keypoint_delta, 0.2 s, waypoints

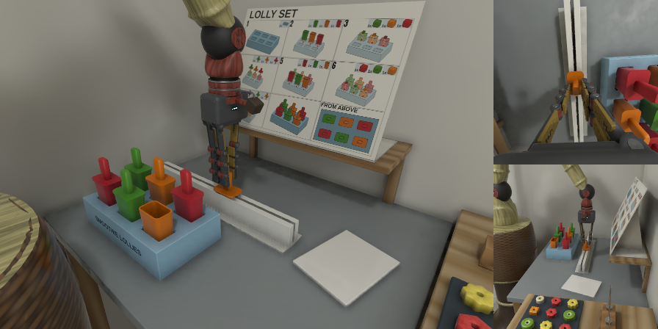R -42 291 585, 0 100 0, -65 0 -76, 24. Camera 394, 0 42 91, 100 -1 0

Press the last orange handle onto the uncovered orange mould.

R500519500500500499500500499
